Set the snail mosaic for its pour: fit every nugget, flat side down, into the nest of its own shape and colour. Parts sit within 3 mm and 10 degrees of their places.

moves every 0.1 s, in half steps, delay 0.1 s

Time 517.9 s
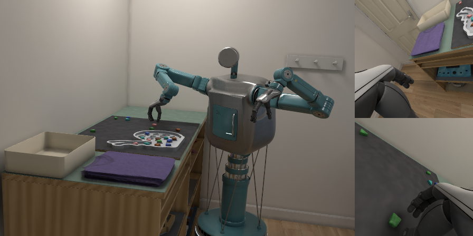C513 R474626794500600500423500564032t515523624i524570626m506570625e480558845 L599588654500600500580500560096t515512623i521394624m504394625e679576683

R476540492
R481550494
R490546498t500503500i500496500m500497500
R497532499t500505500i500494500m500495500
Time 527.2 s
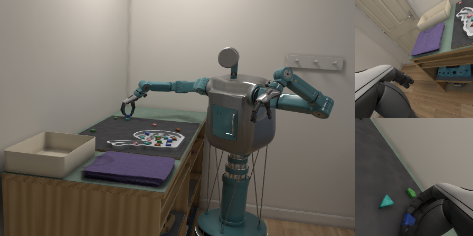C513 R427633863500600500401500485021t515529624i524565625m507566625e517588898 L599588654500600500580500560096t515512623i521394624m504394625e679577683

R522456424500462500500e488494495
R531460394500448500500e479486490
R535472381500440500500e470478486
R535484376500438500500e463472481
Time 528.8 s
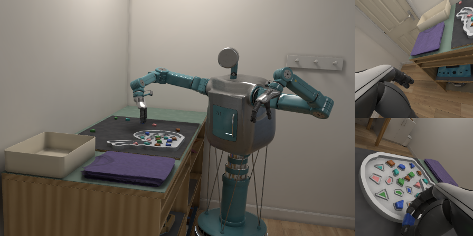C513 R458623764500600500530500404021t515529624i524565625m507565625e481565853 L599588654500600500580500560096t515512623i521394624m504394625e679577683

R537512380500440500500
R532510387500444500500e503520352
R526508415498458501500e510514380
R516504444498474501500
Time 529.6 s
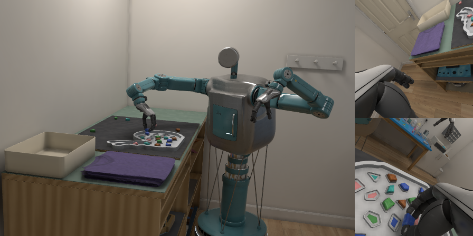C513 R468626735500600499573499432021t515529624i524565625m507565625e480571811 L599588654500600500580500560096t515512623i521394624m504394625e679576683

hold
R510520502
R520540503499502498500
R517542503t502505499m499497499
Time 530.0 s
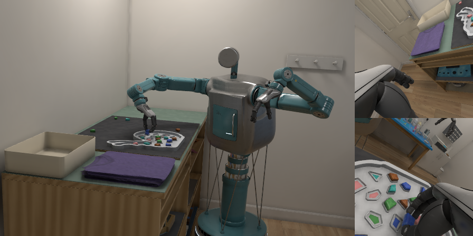C513 R469629735500600500573500432021t515529624i524565625m507565625e480572811 L599588654500600500580500560096t515512623i521394624m504394625e679576683

R508532503500502500500
R504522500
R502516499
R500512500
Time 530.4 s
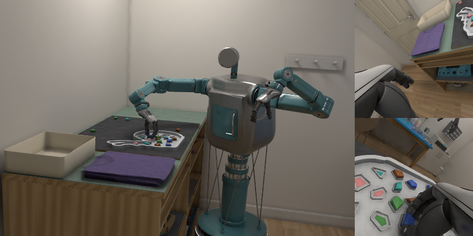C513 R471635735500600500572500431021t516529624i524565625m506565625e479575813 L599588654500600500580500560096t515512623i521394624m504394625e679576683

R500510500
R500506500
Rt499505499m500499499
hold
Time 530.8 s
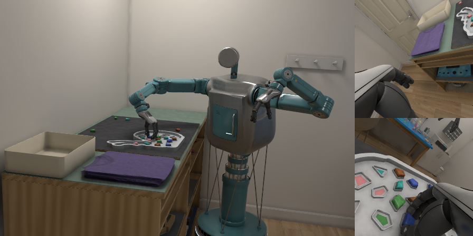C513 R471637735500600500572500431021t516529624i524565625m506564625e479576813 L599588654500600500580500560096t515512623i521394624m504394625e679576683

hold
Rt500502500i500499500m500499500
Rt501500500i500499500m500499500
Rt501499500i500501500m500501500
Rt500498500i500502500m500502500
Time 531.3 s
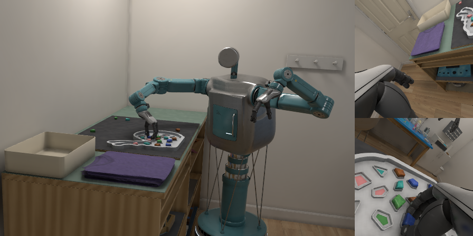C513 R471637735500600500572500431022t516528624i524565625m506565625e479576813 L599588654500600500580500560096t515512623i521394624m504394625e679576683

Rt500498500i500503500m500503500
Rt500497500i500503500m500503500
Rt500496500i500503500
Rt500497500
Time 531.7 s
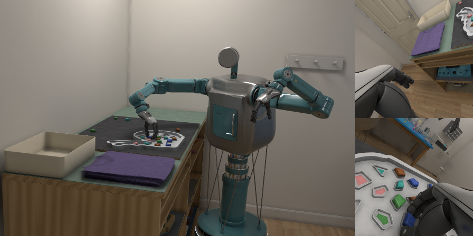C513 R471637735500600500572500431028t516526624i524568625m506568625e479576813 L599588654500600500580500560096t515512623i521394624m504394625e679576683

Rm500501500
Rt499500500
R500488500t499498500i500503500m500503501
R500464500e500478504
R495452512500506500500t500502500i499499500m500500501e497464515
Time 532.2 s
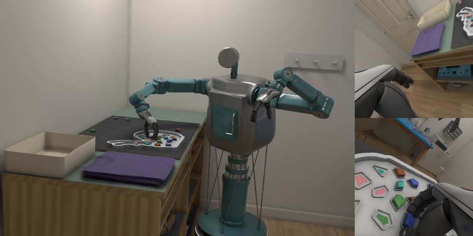C513 R471636735500600500572500431032t516523624i524570625m506570625e479576813 L599588654500600500580500560096t515512623i521394624m504394625e679576683

R488458529500516500500t500506499i499496499m500497499e493468544
R471468558500534500500t500503500i500498500m500498500e491470583
R456472590500552500500
R448476612500564500500t500503500i500499500m500498500
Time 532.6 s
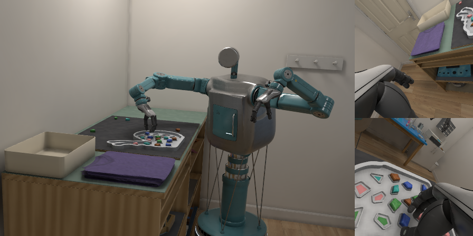C513 R468627742500600500562500422027t516526624i524569625m506569625e478569823 L599588654500600500580500560096t515512623i521394624m504394625e679576683

R447484620500568500500t500499500i500501500m500499500
R446490618499570498500t500504499i500498500m500498499e528486629
R446492618499570498500t500499500m500499500e537488616
R444494619502570499500t500502500i500499500e540500605
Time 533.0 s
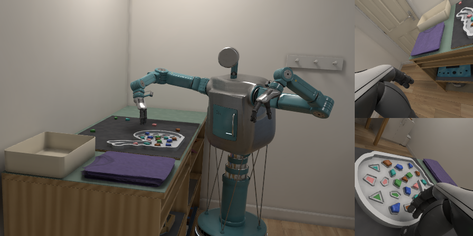C513 R455624766500600499517500401027t515527624i524569625m506568625e481565852 L599588655500600500580500560096t515512623i521394624m504394625e679577683

R446494618500570500500t500503500i500499500m500498500
R446500618500570500500t500499500m501500500
R443500617502570499500m500501500
R444500619502570499500m500501500
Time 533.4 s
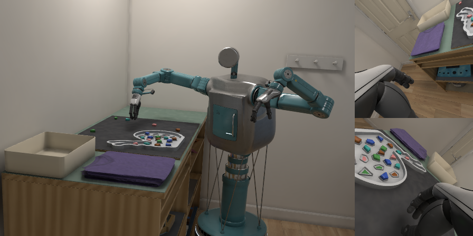C513 R443623792500600499465499406023t516529624i524568625m506566625e490567874 L599588655500600500580500560096t515512623i521394624m504394625e679576683

R444500619502570499500
R444502619503570501500
R442506620503570501500
R442506620500570500500
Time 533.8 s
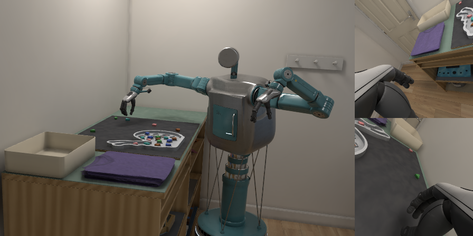C513 R430623817500600500423500437026t515527624i524567625m506567625e499574885 L599588655500600500580500560096t515512623i521394624m504394625e679576683

R444508619500570500500
R445510616503570501500
R446510613504568500500
R453508596502558499500
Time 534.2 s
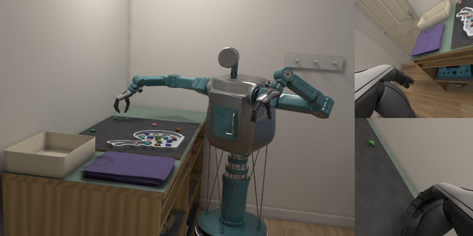C513 R418625843500600499401500484026t515527624i524567625m506567625e502577889 L599588655500600500580500560096t515512623i521394624m504394625e679576683

R466506569500540500500
R482504539503522501500
R492502515503510501500
hold
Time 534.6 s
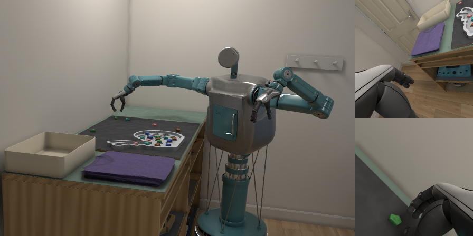C513 R410626858500600500401500516026t515527624i524567625m506567625e500576887 L599588654500600500580500560096t515512623i521394624m504394625e679576683

hold
hold
R492520488
R483540480502502499500
